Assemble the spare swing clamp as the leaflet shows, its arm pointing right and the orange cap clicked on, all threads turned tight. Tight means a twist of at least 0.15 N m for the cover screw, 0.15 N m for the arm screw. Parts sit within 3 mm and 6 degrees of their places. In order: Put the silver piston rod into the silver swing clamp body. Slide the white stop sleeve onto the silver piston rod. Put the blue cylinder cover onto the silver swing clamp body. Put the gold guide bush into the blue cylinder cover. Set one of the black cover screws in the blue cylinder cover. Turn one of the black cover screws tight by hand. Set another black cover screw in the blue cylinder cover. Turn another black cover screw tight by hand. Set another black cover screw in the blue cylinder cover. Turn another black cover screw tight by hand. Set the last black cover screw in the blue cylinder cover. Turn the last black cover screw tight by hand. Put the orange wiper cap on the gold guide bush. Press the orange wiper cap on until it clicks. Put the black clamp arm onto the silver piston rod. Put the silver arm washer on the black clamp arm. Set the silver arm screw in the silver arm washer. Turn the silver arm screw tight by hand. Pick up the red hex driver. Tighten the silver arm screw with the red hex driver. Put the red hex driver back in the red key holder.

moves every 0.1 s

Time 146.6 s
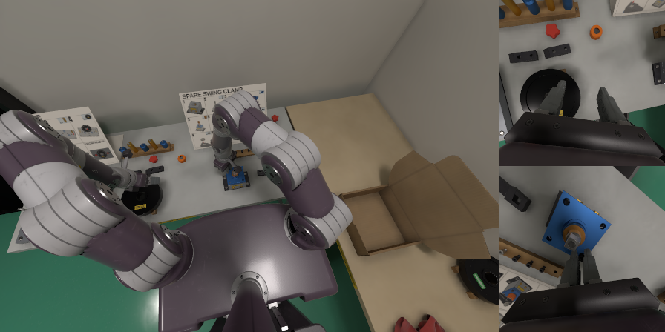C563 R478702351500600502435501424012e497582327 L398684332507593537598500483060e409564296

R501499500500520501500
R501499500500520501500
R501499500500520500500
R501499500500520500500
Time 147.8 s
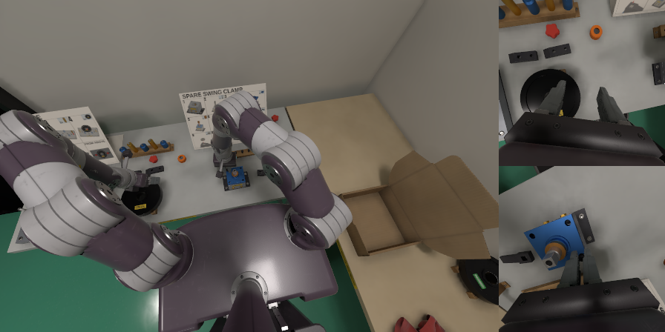C563 R477702351499600501400499505012e498582327 L398684332507593537598500483060e409564296

R501499500500549501500
R501499500500543501500
R501499500500529501500
R501499500500522500500
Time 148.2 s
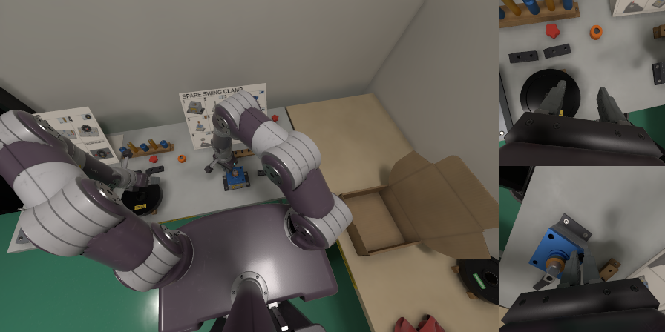C563 R477702351499600501419498558012e498582327 L398684332507593537598500483060e409564296

R501499500500520500500
R501499500501520500500
R502499500501523501500
R502499500500536501500
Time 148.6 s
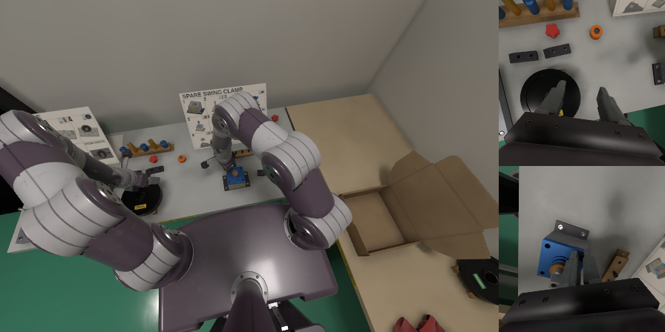C563 R477702351499600502441498580012e498582327 L398684332507593537598500483060e409564296

R502500500500548501500
R502500500500543500500
R502499500500530500500
R502499500500522500500
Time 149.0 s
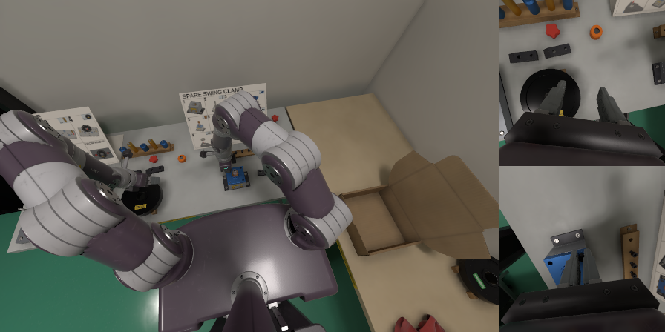C563 R477702351499600501494499600012e498582327 L398684332507593537598500483060e409564296

R502499500500521500500
R502499500500520500500
R502499500500521501500
R502500500500530501500
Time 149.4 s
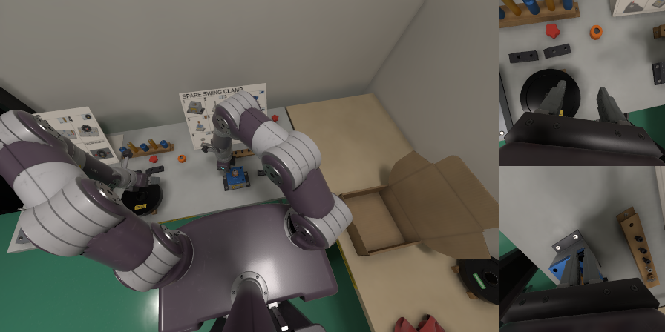C563 R477702351499600501524499597012e498582327 L398684332507593537598500483060e409564296

R502500500500533500510
R502500500501508499508
R501499499501475499500
R501499498500452500500
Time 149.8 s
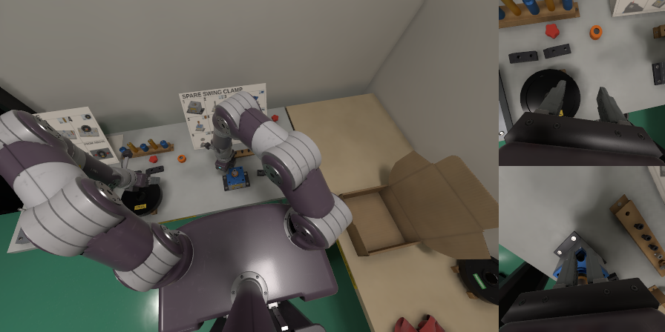C563 R477703352499600502541499591020e498582327 L398684332507593537598500483060e409564296

R501499498500442500500
R501499499501439499500
R501499499501439499500
R501499499500439499500
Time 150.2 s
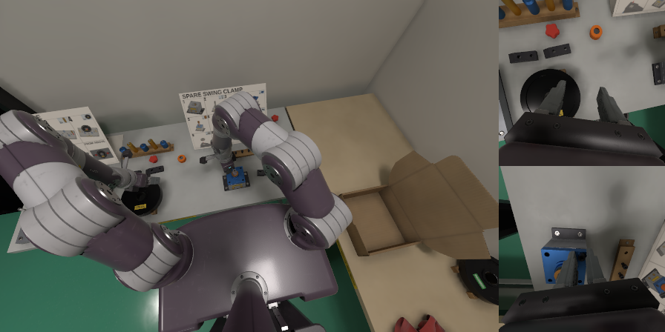C563 R477702351499600502450498587020e497582326 L398684332507593537598500483060e409564296

R501499499500440499500
R501499500500439499500
R502499499500439500500
R502499499500439500500
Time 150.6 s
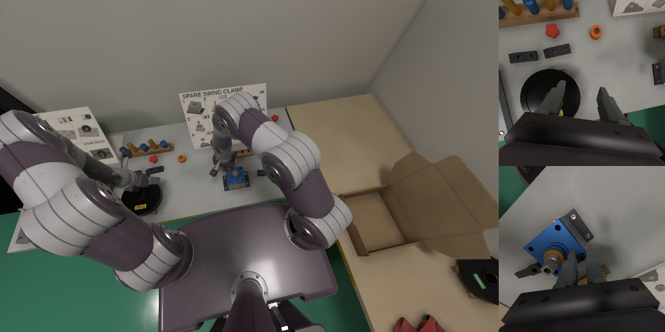C563 R477702351499600502401499517020e498582327 L398684332507593537598500483060e409564296

R502499499500441499500
R501500499501456499500
R501500499501471500500
R501499499500478500500
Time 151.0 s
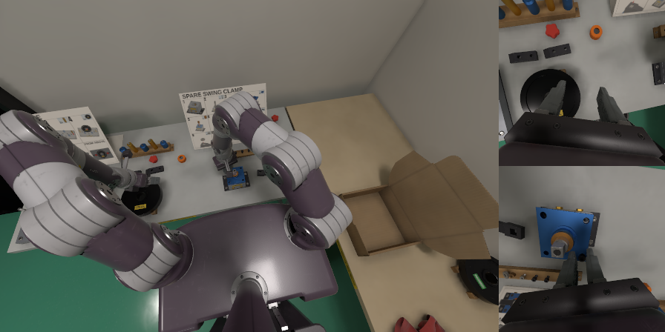C563 R477703351499600502412500452020e498582326 L398684332507593537598500483060e409564296

R501499500500480500500
R501499500500480500500
R501499499500477499500
R501499499500464499500
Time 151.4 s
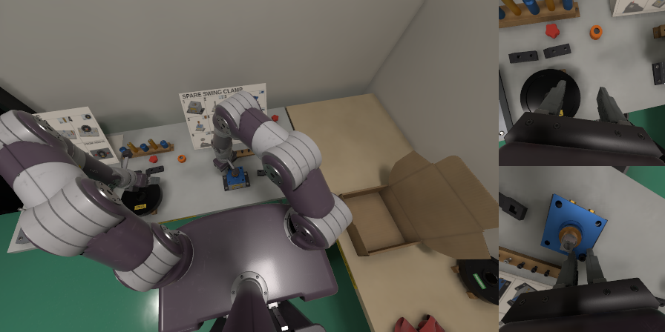C563 R477702351499600502428500431020e498582327 L398684332507593537598500483060e409564296

R501499499501452499500
R502499500501457500500
R502499500500470500500
R501499500500478500500
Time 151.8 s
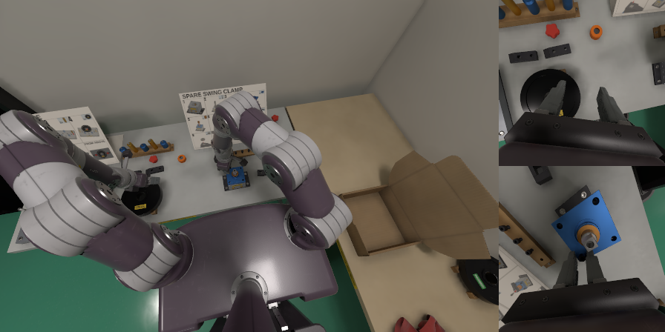C563 R478702351499600502482501402020e498582327 L398684332507593537598500483060e409564296

R501499499500480500500
R501499499500480500500
R501499499500477500500
R501499499501463499500
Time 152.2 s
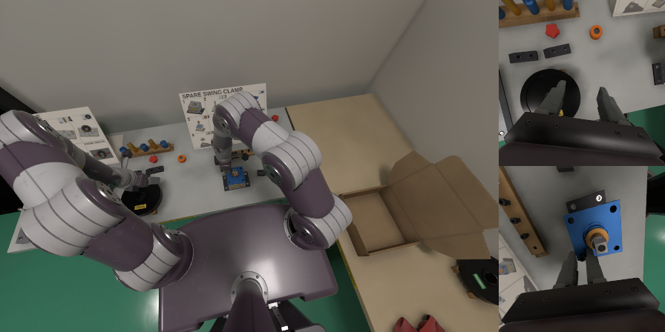C563 R478702351499600501513501401020e498582327 L398684332507593537598500483060e409564296

R501500499501449499500
R501499500500441499500
R501499500500439500500
R501499500501439500500
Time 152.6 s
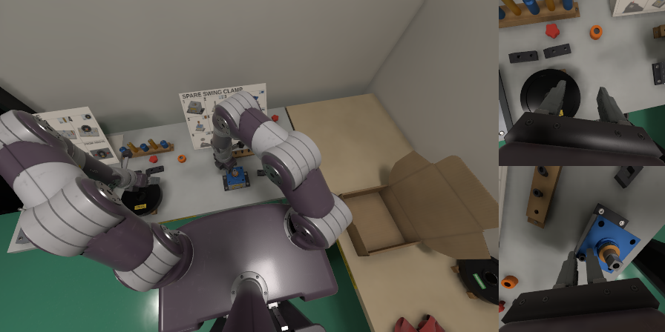C563 R477702351499600501580501440020e498582327 L398684332507593537598500483060e409564296

R502500499501440499500
R501499499500445499500
R501499499500457500480
R501499499500491500500
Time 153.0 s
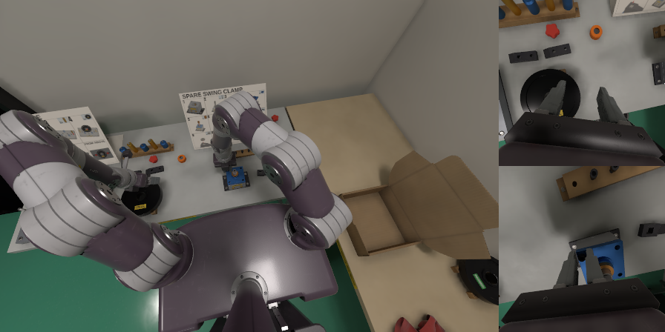C563 R477702351499600501599501513012e498582327 L398684332507593537598500483060e409564296

R502500499500526500500
R502500499500548501500
R502500499500557501500
R502500499500561501500
